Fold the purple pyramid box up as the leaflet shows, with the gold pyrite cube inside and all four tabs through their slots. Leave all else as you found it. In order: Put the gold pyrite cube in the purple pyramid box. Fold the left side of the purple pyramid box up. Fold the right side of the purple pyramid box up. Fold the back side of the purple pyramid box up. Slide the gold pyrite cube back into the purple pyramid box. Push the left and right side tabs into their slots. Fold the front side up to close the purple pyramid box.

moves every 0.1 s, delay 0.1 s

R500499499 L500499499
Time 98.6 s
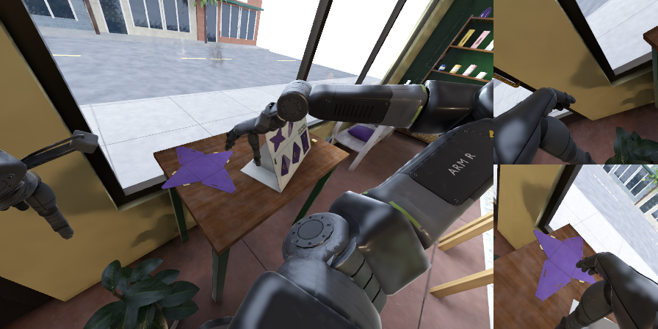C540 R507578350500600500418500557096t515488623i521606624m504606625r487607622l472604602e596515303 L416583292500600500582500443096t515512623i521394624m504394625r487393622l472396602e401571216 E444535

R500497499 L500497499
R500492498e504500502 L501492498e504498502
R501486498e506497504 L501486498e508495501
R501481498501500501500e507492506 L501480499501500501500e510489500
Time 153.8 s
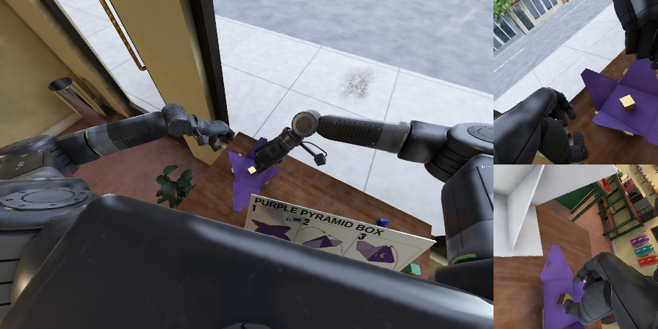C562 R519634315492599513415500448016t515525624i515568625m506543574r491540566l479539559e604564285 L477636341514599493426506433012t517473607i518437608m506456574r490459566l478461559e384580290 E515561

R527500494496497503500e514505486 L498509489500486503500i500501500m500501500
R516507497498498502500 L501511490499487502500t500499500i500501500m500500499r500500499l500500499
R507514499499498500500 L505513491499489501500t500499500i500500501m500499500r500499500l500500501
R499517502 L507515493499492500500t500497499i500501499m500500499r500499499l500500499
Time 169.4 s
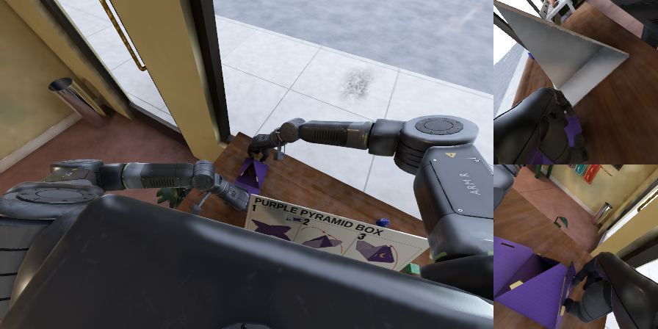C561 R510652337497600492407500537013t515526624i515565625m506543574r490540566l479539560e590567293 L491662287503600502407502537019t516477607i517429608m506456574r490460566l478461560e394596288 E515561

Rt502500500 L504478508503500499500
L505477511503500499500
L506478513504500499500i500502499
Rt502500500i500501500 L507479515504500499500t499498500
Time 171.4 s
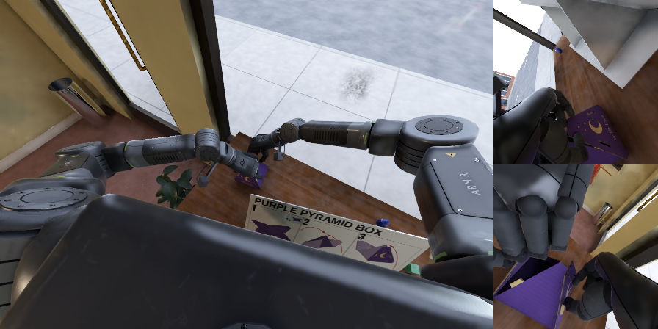C562 R510652337497600492407500537011t515528624i515566625m506543574r490540566l479539560e589567293 L501642314513595528407501537017t517476606i517431607m506457574r490460566l479461559e398592297 E515561

R501499499500501501500 L504504509505501498500t501497500i501505500
L505505509505500498500t500498500i500504500
L505506508505500498500t500498500
R500499499 L504505506504500498500t500498500
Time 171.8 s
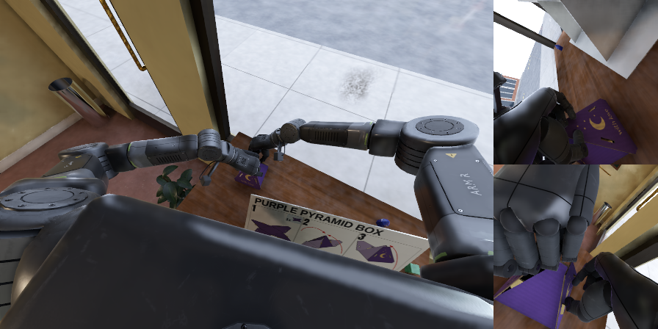C562 R510652337496600492407500538011t515529624i515566625m506543574r490540566l479539560e590567293 L503644319515593535408501538010t518472606i518437607m506457574r490460566l479461559e399593297 E515561

Rt500500501 L503505505504500498500t500497500
L503504505503500499500t500496498i501505498m500500499r500500499l500500499
R500499498t500499501 L503502504503500499500t500494497i501508497m500500497r500500497l500500497
R500500498 L502501503i501506498l501500497
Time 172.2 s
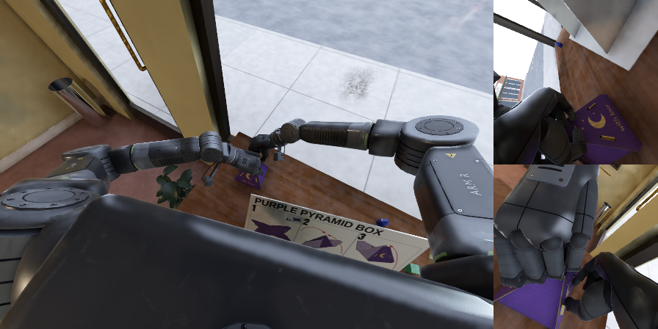C562 R510652337496600492407500538011t515529625i515566625m506543574r490540566l479539560e590567293 L504646321518590539408501538005t518468605i518440607m506457574r490460565l479461559e400595297 E515561

Lt500498500i500502500m500500497r500500497
Lt500499501i500499501m500500497r500500497l501499498
Ri500501500 Li499498501m500500497l500500498
Rt502499500 Lt499500501i499497501m500500497r500500497l500500498
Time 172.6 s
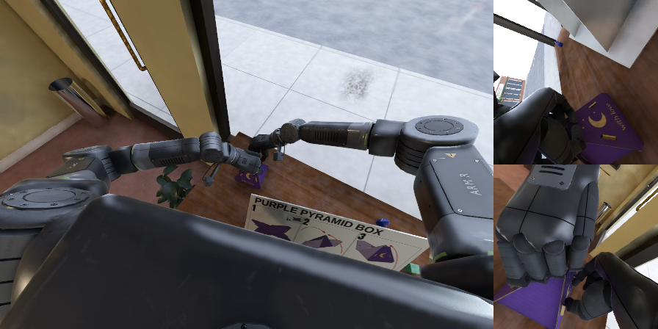C561 R510652337496600492408499538011t514528625i515565625m506543574r490540566l479539560e590567293 L505646322518590540408501538000t519464604i519444605m506457569r491460561l479460556e400595297 E515561

R501497499t502497500i500503500 L500498499t499501501l500500498
R504485503501500500500t502494499i500506500 L496488492495500502500t499505503i499493502m499500500r499500500l500499500
R509471508502501500500t502494499 L491476484491500503500t498511503i498488502m500501503r499499504l500500502
R513463505504503500500t500497500i500502500e516470497 L486471483491499500500t499515502i498485501m500502504r500500504l500501505
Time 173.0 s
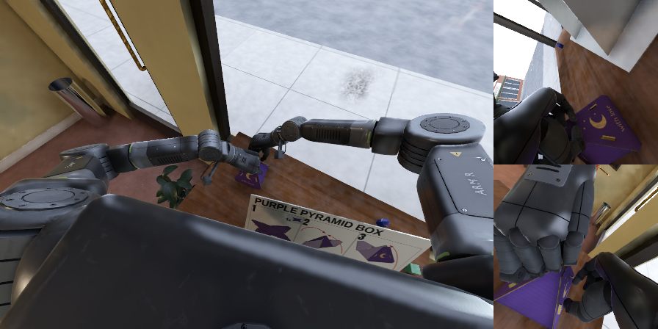C562 R511648338496600493408499538017t516525624i515569625m506544574r490540566l479539560e590565293 L503643320517592536408502538003t518466606i518439607m506457568r490460560l479460554e399594297 E515561

R516463498505503500500t499500500e520465494 L480473486492499498500t499513500i499488500m500500506r500501503
R520462494506503501500e523464489 L473474491493498497500t499508500i499493500r500500502l500500503e471470491
R525463492506503501500t499501500 L468475495494498496500m500498503r500500502
R531462490506504501500 L462477501494498496500t500501500
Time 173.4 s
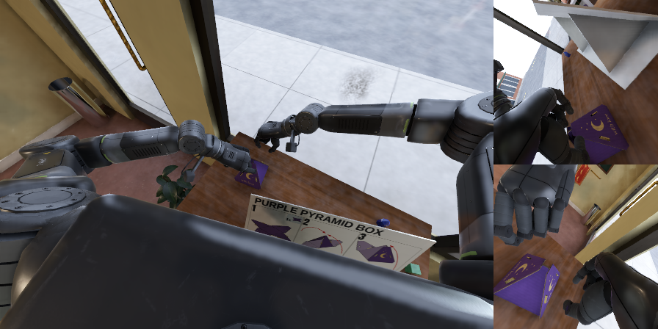C562 R519632338495600501409495542018t515523624i515570625m506543574r490540566l479539560e599552290 L493632315519595526407509536025t516481607i516425607m506457574r490461564l478461559e390585295 E515561

R532466489505503501500 L461481505494499496500
R521478492503502501500 L475487504r500499501
hold
R501500499500500500500 L500499500499500500500
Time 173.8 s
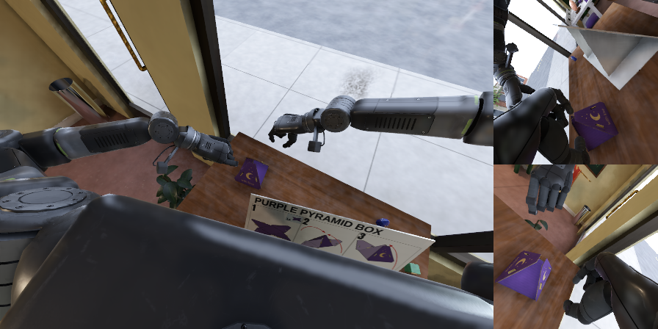C561 R529621335494600508411491545018t515523624i515570625m506543574r490540566l479539560e610541282 L481625316523595521407515534026t517481607i516425607m506456574r490460566l478461559e378570287 E515561

hold
hold
hold
hold
L501499498
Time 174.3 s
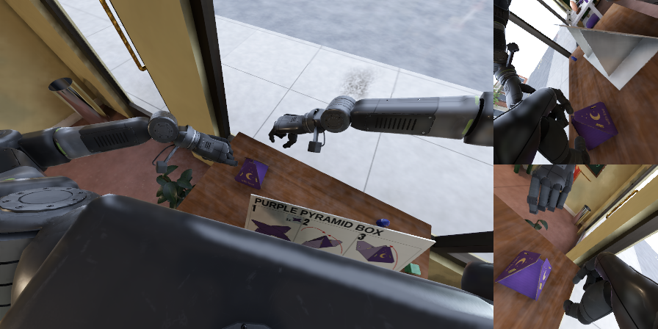C562 R529621335494600508411491545018t515524624i515570625m506543574r490540566l479539560e610541281 L480625316523595520407516533026t517481607i516425607m506456574r490460566l478461559e378570287 E515561

R500499499
hold
hold
hold
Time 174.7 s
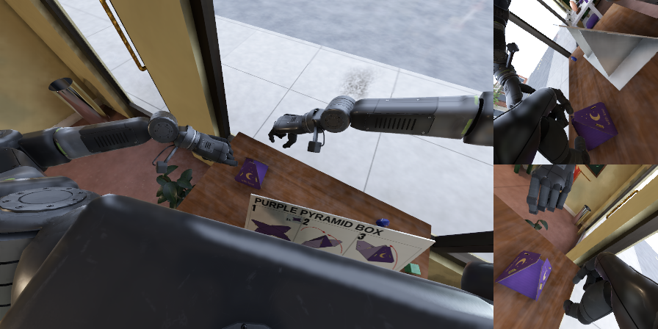C561 R529621335494600508411491545018t515524624i515570625m506543574r490540566l479539560e610541281 L481625316523595520407516533026t517481607i516425607m506456574r490460566l478461559e378570287 E515561

hold
hold
hold
hold
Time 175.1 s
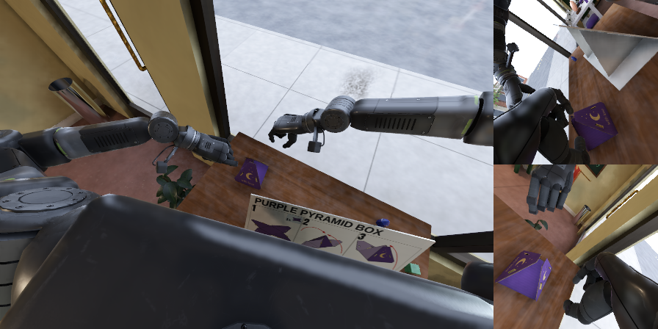C561 R529621335494600508411491545018t515524624i515570625m506543574r490540566l479539560e610541281 L481625316523595520407516533026t517481607i516425607m506456574r490460566l478461559e378570287 E515561

done
